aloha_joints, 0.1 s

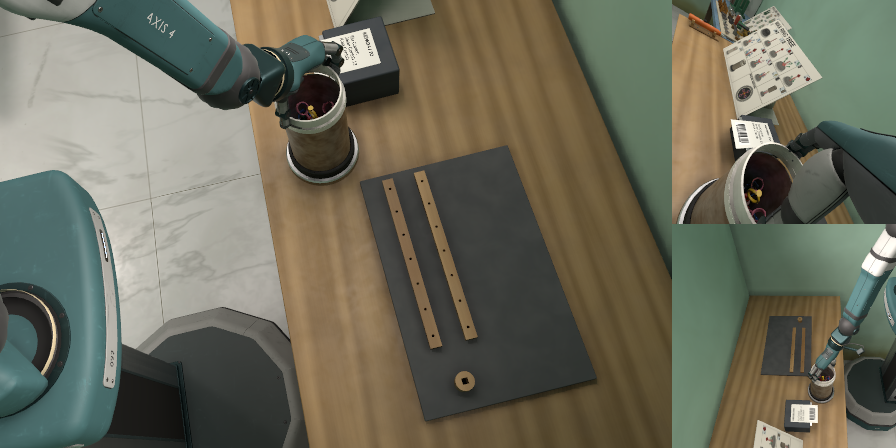R joints -39 33 129 -21 -2, 428 320 194, 5 2 -100, 76 65 5, 96, tips 15 -9 124, 21 102 125, 4 100 125. Torso joints 791. Base. Camera 418 -187 945, 1 36 -93, 97 -22 -8
[-0.687, 0.570, 2.243, -0.368, -0.031, 1.00, 0.015, -0.009, 0.124, 0.021, 0.102, 0.125, 0.004, 0.100, 0.125, 0.791, 0.000, 0.000, 0.000]

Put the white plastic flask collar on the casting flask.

[-0.687, 0.572, 2.238, -0.365, -0.031, 0.84, 0.015, 0.015, 0.127, 0.020, 0.088, 0.128, 0.004, 0.091, 0.126, 0.791, 0.000, 0.000, 0.000]
